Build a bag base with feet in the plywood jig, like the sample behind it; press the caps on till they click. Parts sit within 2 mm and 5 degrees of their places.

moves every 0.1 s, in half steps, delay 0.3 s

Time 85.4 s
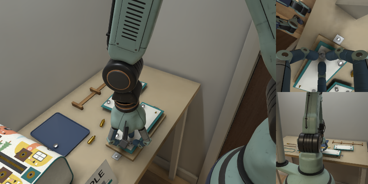C541 R492623340500600500417500556013t500486633i513507633m487507633e523480330

Rt500504500i496498500m504498500
Rt500505500i496498500m504497500
Rt500505500i496498500m504497500
Ri496498500m504497500
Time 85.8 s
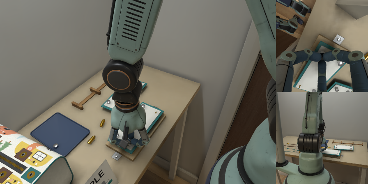C541 R492623340500600500417500556004t500491633i509505633m491505633e523480330

R500502500t500503498i496498498m503498498
R500510500t500504497i495497496m505497496
R500520500m505497496
R500526500
R500532500t500510494i488492491m512493491
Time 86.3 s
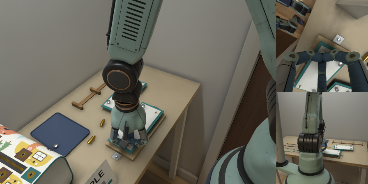C541 R492624340500600500417500556000t500493634i507504634m493504634e522481330

R500530500t500515490i481488484m519489484
Rt500516489i478487482m522488482
hold
hold
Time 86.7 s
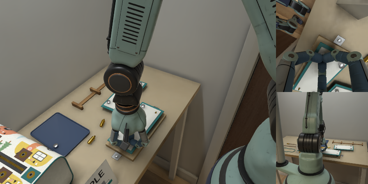C541 R492626340500600501418499557000t500495630i506505630m494504630e520481331

R500502502498498500500t500513492i482488485m519489485
R498480504498496498500t500503497i492494494m508495494
R485468519500484498500t500491500i505502499m495502499
R470462534500470500500t500487501i510505501m491505501
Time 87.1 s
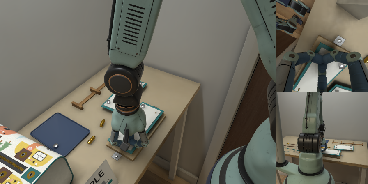C541 R492625340500600500417500556000t500495631i505504632m494504632e521481330

R461474544500462500500
R455486551500462500500m494504502
R453494551500462500500
R453498551500462500500
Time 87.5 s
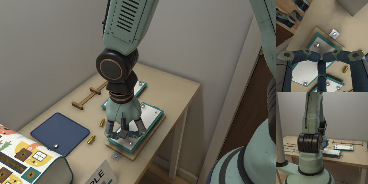C541 R485618348500600500407500536017t500483632i514508632m486508632e524479331

R451500549500462500500
R449500545500462502500
R444500537500464502500
R438500528500464500500
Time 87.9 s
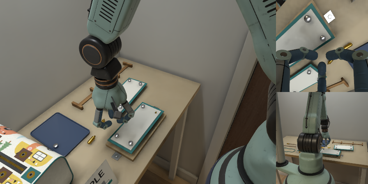C541 R475618359500600500400500508020t500482632i515509633m484509633e520484335

R433500512500462500500
R434502496500462502500
R437502482500464502500
R438500472502464500500
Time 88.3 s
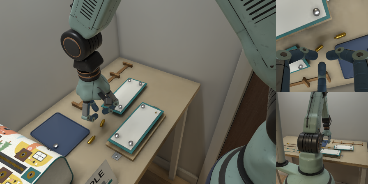C541 R461618363500600499402500480020t500482632i515509633m484509633e513489338

R442500463500462500500
R445502459500462502500
R447504457500464502500
R447506457500464502500
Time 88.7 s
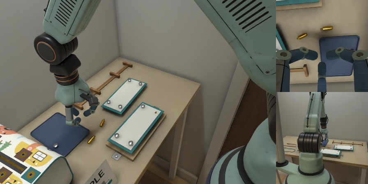C541 R448618357501600500412500453020t500482632i515509633m484509633e506494335

R449516457500462500500
R454524461500462500500
R466534472498462500500
R483538485498466502500
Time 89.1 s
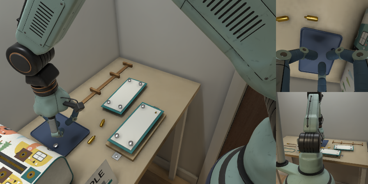C541 R437620347501600500428501430020t500482632i515509633m484509633e500499331

R496526494500480502500
hold
R500500500
R500500500500500500500
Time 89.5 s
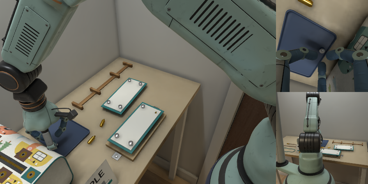C541 R433626344500600500444500417020t500482632i515509633m484509633e495504330

R500502502
R502516502
R502532502
R502540502
R500534502
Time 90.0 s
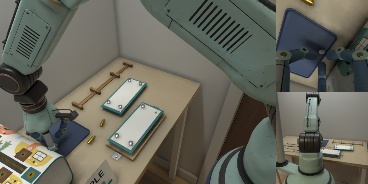C541 R433627345500600500444500417020t500482632i515509633m484509633e494505330

R500520500
R500506500
hold
Rt500505501i496498501m504498501
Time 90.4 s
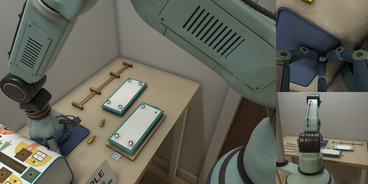C541 R434634345500600500444500417019t500482632i515508632m485508632e492509331

hold
Rt500505500
Rt500505500i500501500m500501500
Rt500502500
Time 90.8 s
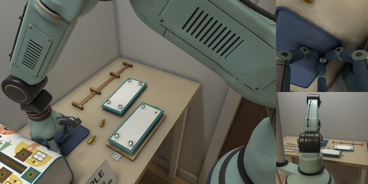C541 R434634345500600500444500417014t500485633i513507633m487507633e492509331

Rt500501499i496498498m504499498
Rt500502497i493496496m507496496
hold
Rm506497497
hold
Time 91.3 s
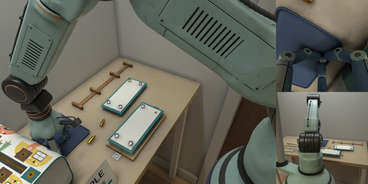C541 R434634345500600500444500417010t500488632i512506632m488506632e492509331

hold
R500478500500502500500
R504452500500506500500
R514436505500518500500
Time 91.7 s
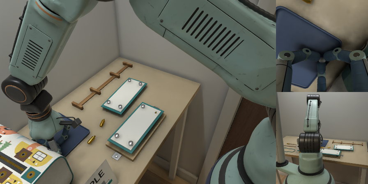C541 R434634345500600500444500417010t500487632i511506632m488506632e492509331

R531436510500530500500
R547450515500536500500
R561466520500538498500
R572480524500538498500
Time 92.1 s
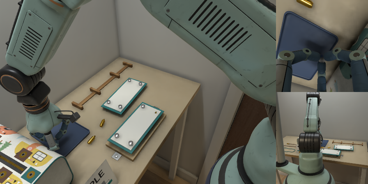C541 R436624345500600500436500423010t500487632i511506632m488506632e498500330

R574490524500536498500
R574496526500536500500
R574500526500538500500
R576500524500538498500
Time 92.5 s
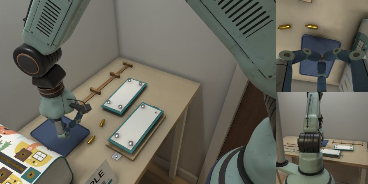C541 R450617350500600500417500444010t500487632i511506632m488506632e508491332

R574500524500536498500
R574500526500536500500
R576500526500538498500
R574500524500538498500
